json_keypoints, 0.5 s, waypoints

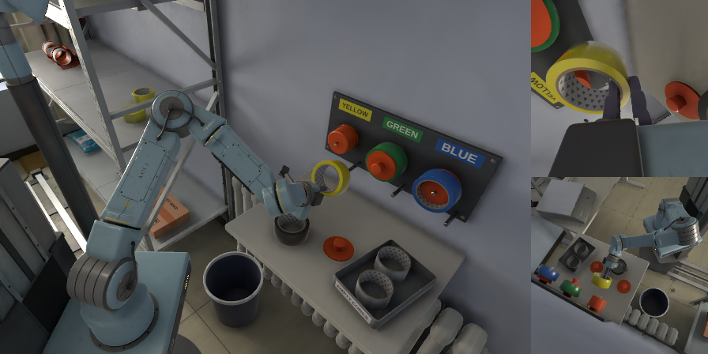R 574 292 119, 66 63 -42, -31 -28 -91, 13. Base. Camera 419 -417 746, -1 77 -63, 100 2 1
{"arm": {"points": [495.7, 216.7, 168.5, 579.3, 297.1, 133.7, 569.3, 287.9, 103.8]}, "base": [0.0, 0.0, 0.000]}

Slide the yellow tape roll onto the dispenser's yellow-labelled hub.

{"arm": {"points": [481.8, 271.1, 166.0, 568.7, 354.4, 168.1, 567.6, 353.6, 148.1]}, "base": [0.4, -0.2, 0.000]}
